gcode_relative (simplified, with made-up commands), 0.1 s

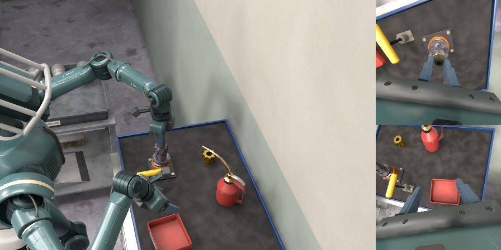R 452 -277 207, 56 23 -80, 39 -92 0, 75. L 498 21 152, 0 0 -100, 49 87 0, 23. Base. Camera 262 -1141 1366, 20 69 -69, 97 -25 3

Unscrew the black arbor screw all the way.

T2 G91 G1 X0.0 Y0.0 Z0.0 A-0.1 B0.0 C4.3 S12.9
